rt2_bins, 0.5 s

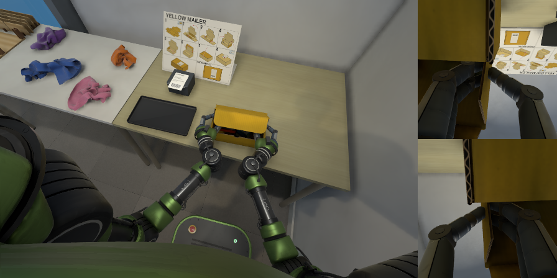R 596 -111 105, 97 13 -20, -15 99 -8, 0, tips 0 -9 144, 12 6 147, -12 3 144. L 595 109 107, 97 -13 -20, 15 99 8, 0, tips 0 7 144, 12 -8 147, -12 -6 145. Base. Camera 95 15 806, 47 12 -87, 24 -97 0

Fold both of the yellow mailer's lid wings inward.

0 128 128 128 128 128 128 245 128 110 136 128 149 139 128 137 131 128 128 128 128 128 128 255 128 128 128 128 128 128 128 128 128 128 128 128
